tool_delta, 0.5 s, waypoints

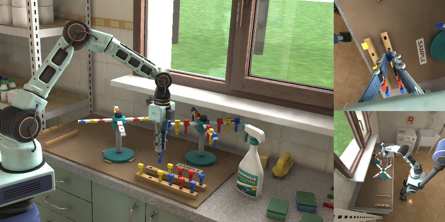R -2 656 1442, 0 100 1, 59 0 81, 13. Base. Camera 1695, 1 33 94, 100 -4 0

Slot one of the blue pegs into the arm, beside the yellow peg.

R614540386500500531487
